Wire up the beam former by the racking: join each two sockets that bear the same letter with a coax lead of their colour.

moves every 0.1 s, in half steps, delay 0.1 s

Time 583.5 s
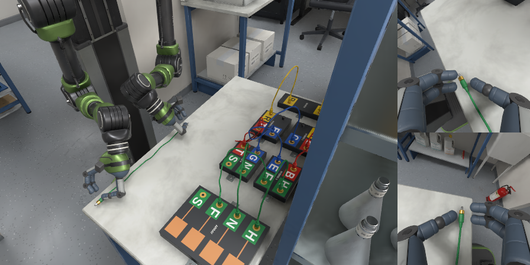C543 R413663364445568452418465546021t500481629i512519631m488518630e377641463 L475663443552573545532533411020t500519630i512482631m488482631e456643514

R498528508t500502500i500497499m500498500 L498530512t500498500i500502500m500502500
R498532506t500504498i500496499m500497499 L499534510t500496498i500503499m500503499
R499530504t500507497i500494498m500494498 L500532506t500494497i500505498m500505498
R499528504t500501500i500499500m500499500 L501528504t500500501i500501500m500500501
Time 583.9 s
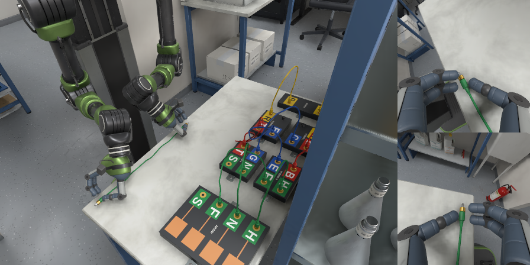C543 R413668364445568452418465546015t500484628i512515630m488516630e375641464 L475668444551573545533532411014t500516629i512484630m488484630e457644516

R499522502t500498502i500501501m500501501 L499522502m500499501
R499516502 L499516502
R499510502i500502501 Li500499501
L499508504t500504501
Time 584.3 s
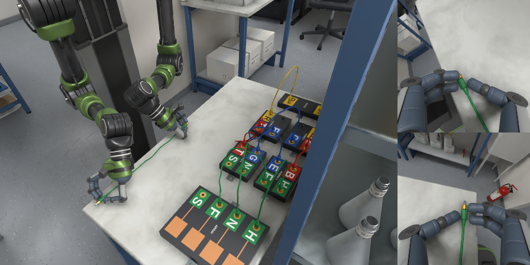C543 R413671364445568452418466546013t500485628i512515630m488515630e375640465 L475671444551573545533532411012t500514628i512485630m488484630e457644518

Rt500497502 Lt500504502
Rt500496502 Lt500505503
Rt500495503 Lt500506503
Lt500506504
Rt500502502i500495500m500495500 Lt500499503i500505500m500505500
Lt500498502
Rt500503502m500495500 Lt500498502i500505500
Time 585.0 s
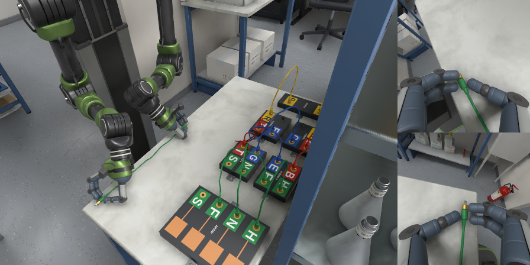C543 R413671364445568451418466546012t500486628i512515630m488515631e375640465 L475671444551574544533531411012t500514628i512485631m488485630e457644518

Rt500504501i500495500m500495500 Lt500497501i500505500m500505500
Rt500504501i500495500m500495500 Lt500496501i500505500
Rt500505500i500495500m500495500 Lt500501501i500505500m500500501
Rt500499500i500495500m500499500 Lt500501500i500500499
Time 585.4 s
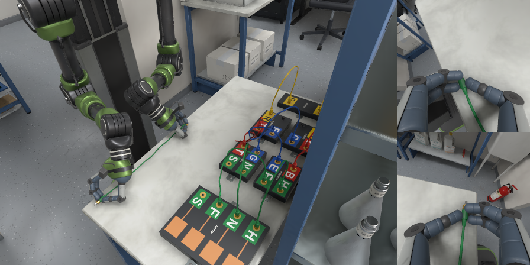C543 R413671365445568452418466546004t500490630i512509631m488513631e375640465 L475671445551574545532532411004t500510629i512491631m488486630e457644518

Rt500507495i500496497m500493497 Lt500493495i500505496m500506497
Rt500514488i500491493m500487493 Lt500485489i500510493m500513494
Rt500520483i500487490m500482490 Lt500481485i500514491m500517491
R499502502t500516487i500489492m500481489 L498502501t500486489m500518490
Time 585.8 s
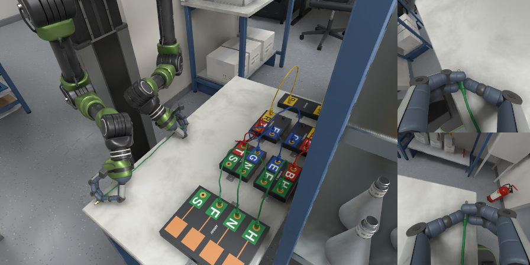C543 R413671365445568452418465545000t500494627i512503628m488514630e375640465 L475671445551574545532532411000t500506626i512496628m488486630e457644518

R499494502t500514490i500491495m500480489 L499496502t500488492m500520490
R501484502499504496500 L500486500496498501500i500508495
R504470501501512490500m500480488 L502474499489492503500m500520489
R512456502501522484500t500512493i500494497m500482490 L503460497480486504500t500488492i500507496m500519489
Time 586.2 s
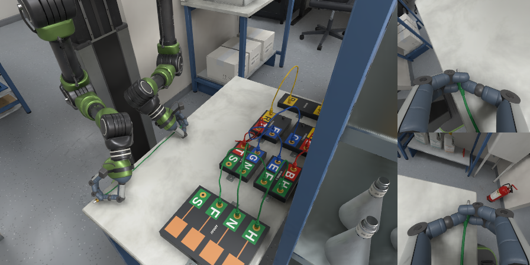C543 R413671365445568452418466546000t500496626i512500626m488514631e375641465 L475671445551574545532532411000t500504625i512500626m488486630e457644518

R520446504503530476500t500508496i500497498m500485492 L506452494470480508500t500491495i500505497m500516491
R530442505502536471500t500505499i500499500m500488494 L510446488466478508500t500494498i500502499m500513493
R540440506503538470500t500505498i500500499 L514444481464476510500t500497500i500501500m500511494
R548444506503538470500m500488493 L518446474463476512500
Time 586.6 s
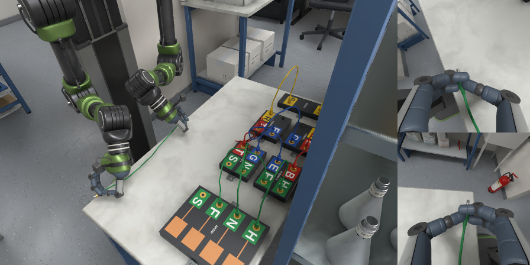C543 R415663365447575461422475557000t500495627i512501627m488513631e379642460 L475664443544581538540520411000t500505626i512500627m488487631e458644518

R556450509501538469500 L523450467463476512500t500495498m500512493
R560458508499538468500 L524454461463476512500
R564464509499538468500 L527460460464476510500
R566468510498538466500 L527464458462476509500
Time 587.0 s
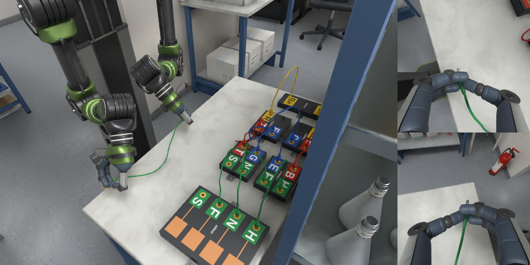C543 R424655366454584473433487573000t500495628i512502628m488513631e386644451 L479656438533591525551505414000t500506627i512499628m488487631e458643515

R566472510498536466500 L529470454462476509500
R569476509496536465500 L531474453461474511500
R569480507496534465500 L532478451463476512500
R571484507497534463500 L534484452463476512500
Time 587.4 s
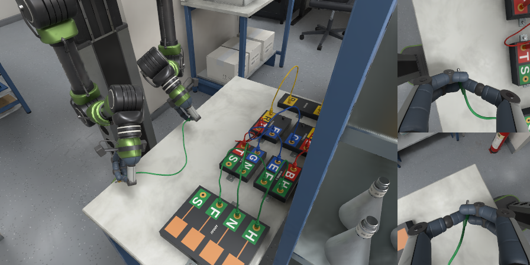C543 R436650368466592480448500586000t500495628i512502628m488513631e392645444 L483651429526596509563491423000t500505627i512499628m488487631e459643512

R571488507495532463500 L534488452464476510500t500495499i500503498m500513492
R571490507493530462500t500505498m500487492 L534490452462476509500
R569494507491528462500 L534492452462474509500
R570494505491526460500 L534496452461476511500
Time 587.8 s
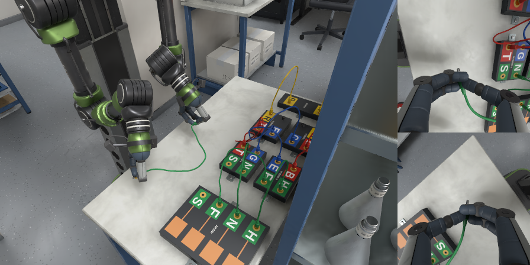C543 R448648368482597482466511594000t500495628i512502628m488513631e397645440 L489649421519598492574480436000t500505628i512499628m488487631e461642510

R570498503492526458500 L536500450461476511500
R570500503491522455500 L537504453461476511500
R571504501491520455500 L537506453461476511500
R569506500491516453500 L537508455464476510500
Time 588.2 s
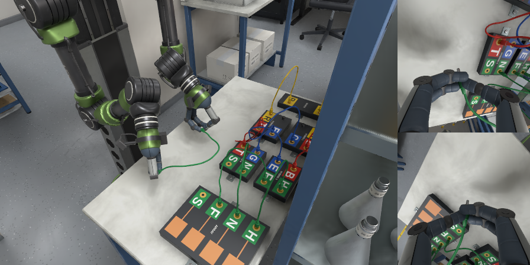C543 R460648369502598479485521597000t500494628i512502628m488513631e398645440 L495648412515595473584473452000t500505628i512499628m488487631e462642510

R568508498492514451500 L537510455464476510500m500514490
R568512496494510452500 L539512455464476510500
R567516493494506450500 L539516455461474511500
R566518489496502451500t500504499m500487491 L540520458461474511500
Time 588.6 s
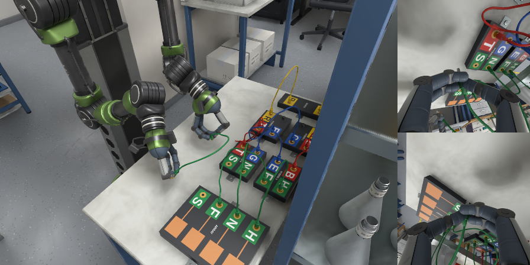C543 R472649368526593473500528596000t500494628i512502628m488513631e395645442 L501650403515589456591470470000t500505628i512499628m488487631e463642510

R563522486497500449500t500505498i500497498m500486490 L540522460461476511500
R557524484499498449500t500507496i500496497m500484488 L538522464461476511500
R550526482501496450500t500510494i500494496m500483487 L535522469461476511500
R539522483502496453500t500511493i500493495m500482486 L529520475464476510500
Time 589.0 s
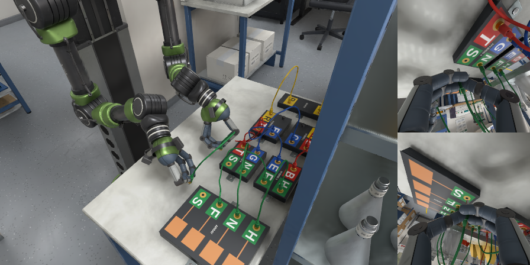C543 R484653366550582472508528596000t500494628i512502628m488513631e392645444 L508653396517578440595472490000t500505628i512499628m488487631e464643511

R528520484504496459500t500513492i500492495m500480485 L524518482469480507500
R518514489503496470500t500514490i500491493m500479483 L516512490477484506500t500496499
Rt500511493i500494495m500481485 L507506496
Rt500507497i500497498m500483488
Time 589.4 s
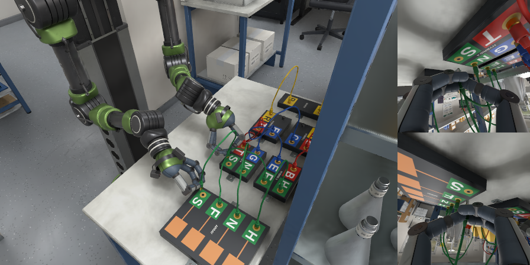C543 R490656363569568475512523596000t500495627i512500627m488513631e389645446 L513656392521567429597476507000t500505628i512499628m488487631e464643512

Rt500503500i500500499m500486490
R499498502i500501500
Rt500503500
hold
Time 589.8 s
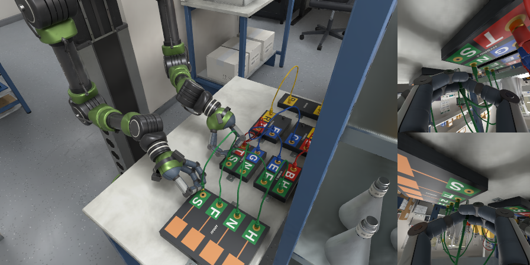C543 R491657362571566475512523597000t500494628i512501628m488513631e389645447 L513657391522565428597477509000t500506628i512499628m488487631e464643512

hold
L499504502493502496500t500496499m500515489
R499500502499500498500 L501510504486504490500
R497510503499502491500 L501516504482508484500
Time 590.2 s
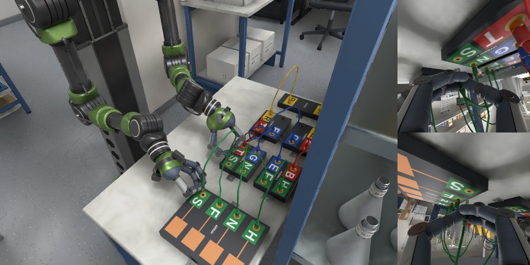C543 R491657362571566475512523597000t500494629i512502628m488513631e389645447 L513657391522565427597477509000t500506628i512499628m488487631e464643512

R495520503498504485500 L498518506480508483500
R493524504500504485500 L497516503
R495520503 L497516503492504493500
R498518501 L498514501
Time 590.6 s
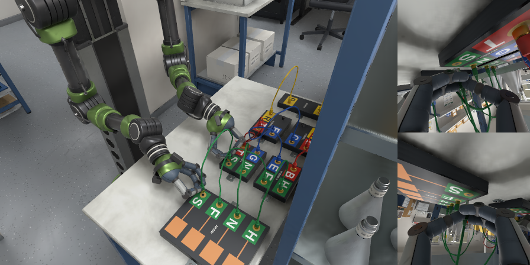C543 R490659362575561474515522596000t500494629i512502628m488513631e386644449 L513659392524556421595470508000t500506628i512499628m488487631e463644518

R500514500 L499516502
L499512502
R499506502
Rt500506497i500497498m500484488
